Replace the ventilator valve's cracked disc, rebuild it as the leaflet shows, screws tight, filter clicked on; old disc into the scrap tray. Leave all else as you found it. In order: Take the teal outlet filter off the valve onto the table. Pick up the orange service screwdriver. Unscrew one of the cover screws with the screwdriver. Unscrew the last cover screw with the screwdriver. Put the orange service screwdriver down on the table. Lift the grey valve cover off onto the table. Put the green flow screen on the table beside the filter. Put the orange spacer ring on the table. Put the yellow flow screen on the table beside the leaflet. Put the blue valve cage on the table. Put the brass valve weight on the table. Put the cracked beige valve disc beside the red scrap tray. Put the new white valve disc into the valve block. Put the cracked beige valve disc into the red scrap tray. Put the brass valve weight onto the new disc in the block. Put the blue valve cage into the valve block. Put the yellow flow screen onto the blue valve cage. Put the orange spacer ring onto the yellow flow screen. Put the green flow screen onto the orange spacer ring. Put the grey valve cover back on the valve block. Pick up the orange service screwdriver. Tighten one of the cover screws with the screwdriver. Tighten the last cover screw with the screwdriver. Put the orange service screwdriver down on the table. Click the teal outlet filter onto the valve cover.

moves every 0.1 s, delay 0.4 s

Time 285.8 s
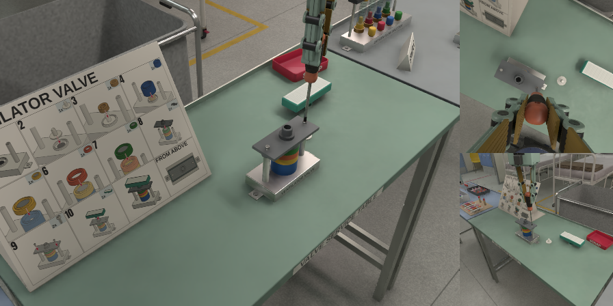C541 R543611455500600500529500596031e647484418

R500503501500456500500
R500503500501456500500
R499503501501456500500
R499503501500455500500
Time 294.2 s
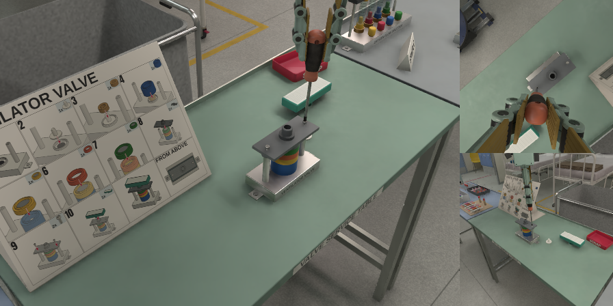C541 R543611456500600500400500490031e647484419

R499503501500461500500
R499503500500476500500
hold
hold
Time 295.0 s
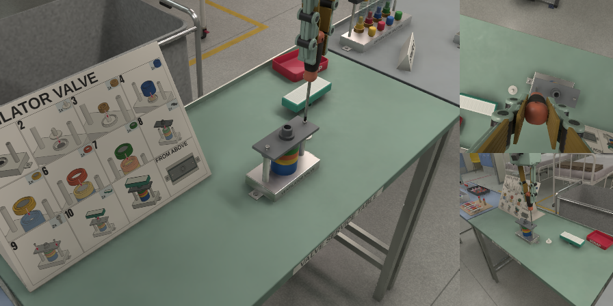C541 R542611456501600500440500420031e646485419

R500497500500533500500
R500500500500542500500
R500500500500543500500
R500499500500543500500
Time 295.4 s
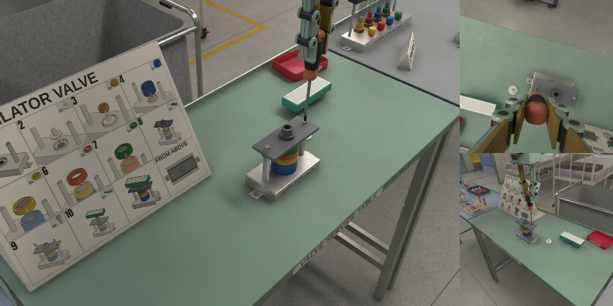C541 R542609456500600500433500426031e647484419

R500500500500543500500
R500500499500543500500
R500499499500543500500
R500499500500543499500
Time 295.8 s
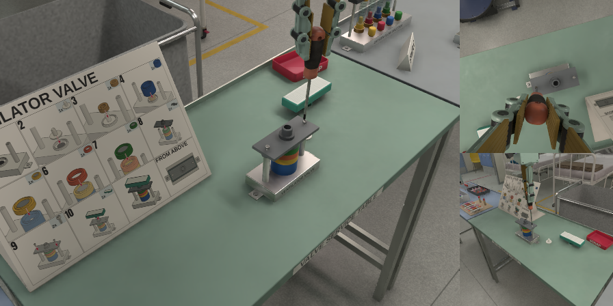C541 R542609456500600500402500478031e647484418

R500500500500543499500
R499501500500543500500
R500500499500543500500
R500499500500543500500
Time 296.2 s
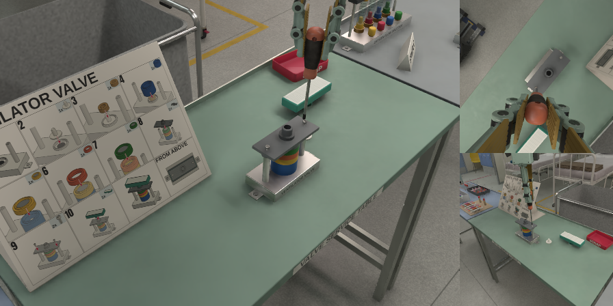C541 R542609456500600500408500539031e647484418

R500500500500543500500
R500500500500543500500
R500500500500543500500
R500499500500543500500
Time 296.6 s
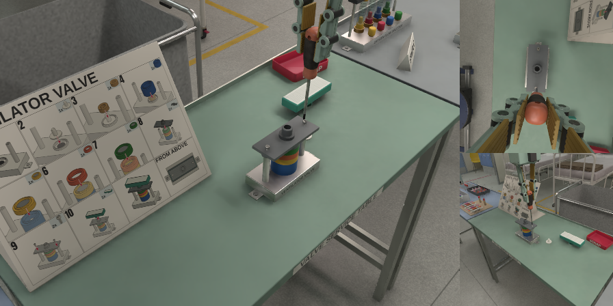C541 R542609455500600500448500585031e647484418

R500500500500543500500
R500500499500543500500
R500500499500543500500
R500499500500543500500
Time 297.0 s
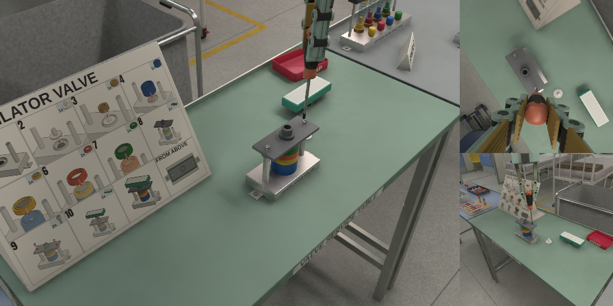C541 R542609455500600500507500600031e647484418

R500499500500543500500
R500500500500543500500
R500500500500543500500
R500500500500543500500
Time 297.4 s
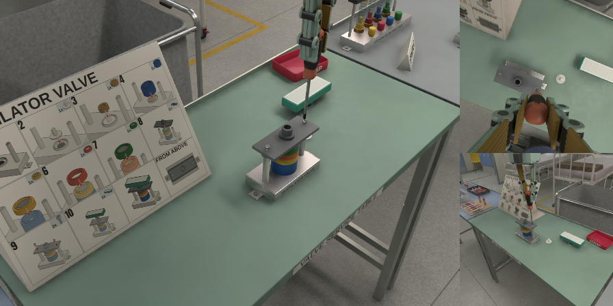C541 R542609455500600500564500577031e647484418

R500500500500543500500
R500500500500543500500
R500500500500543500500
R500499500500543500500
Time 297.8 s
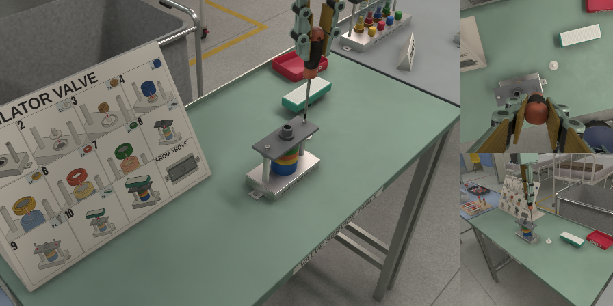C541 R542609455500600500597500525031e647484418

R500500500500543500500
R500500499500542500500
R500503499500529500500
R500507500
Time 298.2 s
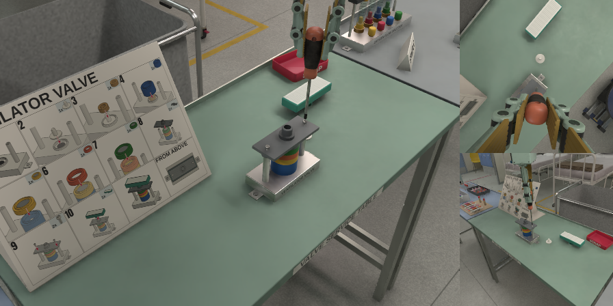C541 R542609455500600500593500464031e646484418

R500507500500489500500
R500504500500470500500
R500503499500459500500
R500503499500456500500
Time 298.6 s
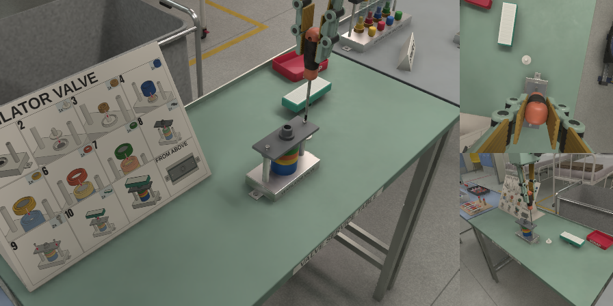C541 R542610455500600500571500430031e646484418

R500503499500456500500
R500503500500457500500
R500503500500457500500
R500503500500456500500
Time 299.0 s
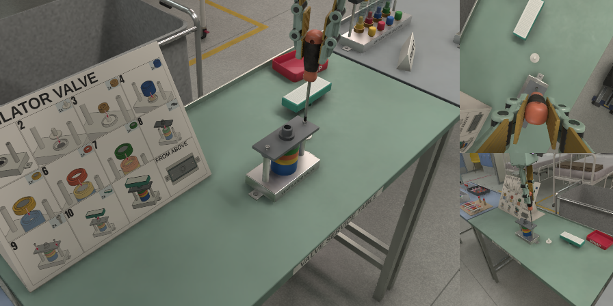C541 R542611455500600500596500473031e646484418

R501503500500456500500
R500503500500456499500
R500503500500456500500
R500503500500456500500
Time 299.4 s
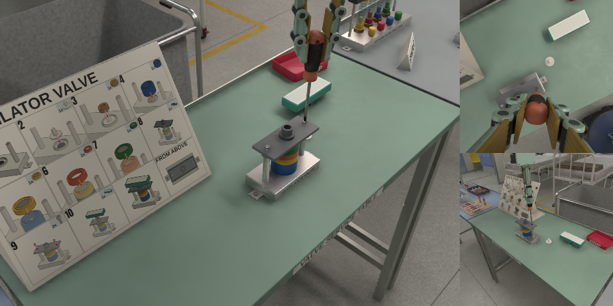C541 R543611455499600500594500533031e647484418

R500503500500457500500
R500503501500457499500
R501503501500457500500
R501503501500456500500
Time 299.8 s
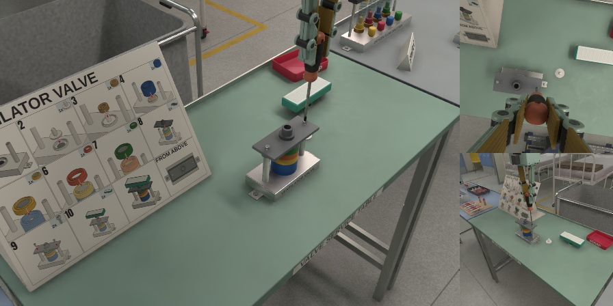C541 R543610455499600500558500582031e647484418

R500503501500456500500
R499503500501456499500
R500503500501456500500
R500503500500456500500
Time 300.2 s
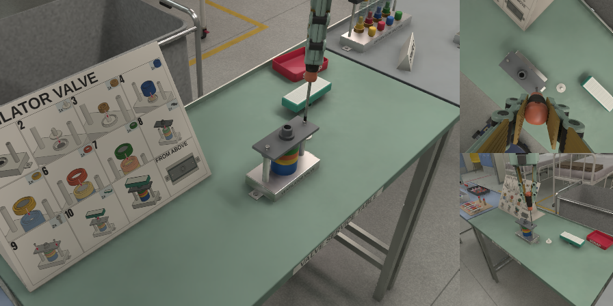C541 R543610455499600500501500600031e647483418

R500503501500456500500
R499503501500457499500
R500503501500457500500
R500503501500456500500
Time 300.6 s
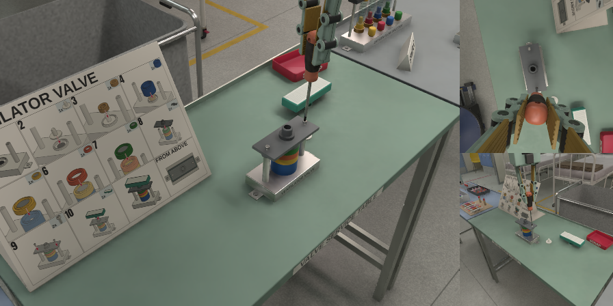C541 R543610455499600500442500582031e647483418

R499503501500456500500
R499503501501456500500
R499503501501457500500
R499503501500456500500
